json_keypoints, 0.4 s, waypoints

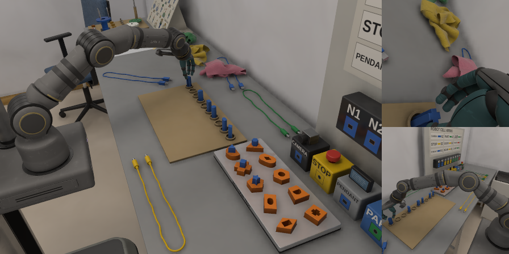R 621 274 67, 0 0 -100, 71 70 0, 25, tips 12 20 104, 20 58 105, 5 58 106. Base. Camera 247 -883 635, 25 79 -56, 93 -35 -7
{"arm": {"points": [620.6, 273.9, 186.8, 604.4, 257.8, 66.8, 636.6, 289.6, 66.7], "thumb": [12.3, 20.5, 104.3], "index": [20.1, 58.3, 105.0], "middle": [4.9, 58.2, 105.5]}, "base": [0.0, 0.0, 0.000]}

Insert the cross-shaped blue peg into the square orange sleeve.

{"arm": {"points": [620.9, 273.6, 172.5, 604.6, 257.5, 52.5, 637.0, 289.4, 52.5], "thumb": [12.4, 20.2, 104.3], "index": [20.1, 58.4, 105.0], "middle": [4.9, 58.3, 105.5]}, "base": [0.0, 0.2, 0.000]}
